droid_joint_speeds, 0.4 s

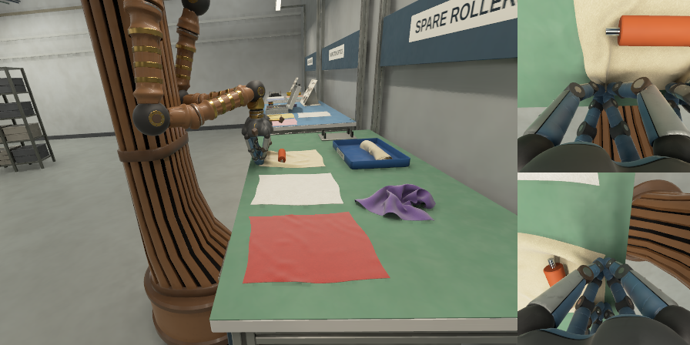R joints -53 -16 12 118 4 -102 -92, 340 -40 844, -1 0 -100, -70 72 1, 0, tips 0 -10 183, 10 0 183, 0 10 181, -12 3 184. L joints 3 -24 -22 122 -9 -99 150, 334 101 842, 0 0 -100, 70 -71 0, 9, tips 0 22 177, 12 3 178, 2 -7 182, -4 6 181. Torso joints 545. Base. Camera 433 -1133 1186, -9 93 -34, 100 7 -7

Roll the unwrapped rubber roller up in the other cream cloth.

[0.00, -0.01, 0.00, 0.02, -0.01, 0.00, 0.01, 1.00, 0.000, 0.000, 0.000, 0.000, 0.000, 0.000, 0.000, 0.000, 0.000, 0.000, 0.000, 0.000, 0.00, 0.00, 0.00, 0.01, 0.00, -0.01, 0.00, 1.00, 0.000, 0.000, 0.000, 0.000, 0.000, 0.000, 0.000, 0.000, 0.000, 0.000, 0.000, 0.000, 0.001, 0.000, 0.000, 0.000]
